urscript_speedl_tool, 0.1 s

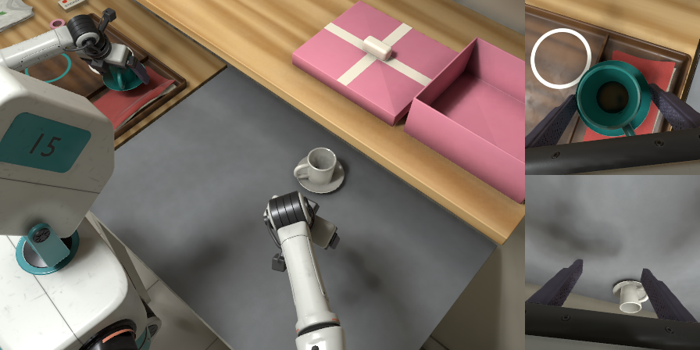R 93 995 539, 22 91 36, -85 0 52, 100. L -403 1073 1085, 11 92 37, 96 0 -27, 122. Camera 1140, -1 82 57, 100 1 0

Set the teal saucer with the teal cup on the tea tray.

speedl(in_tool([0.173, -0.086, -0.087, 0.01, 0.04, 0.00]), a=5) # right
rq_move(56) # right
speedl(in_tool([0.031, -0.236, 0.013, 0.15, 0.00, -0.41]), a=5) # left
rq_move(36) # left
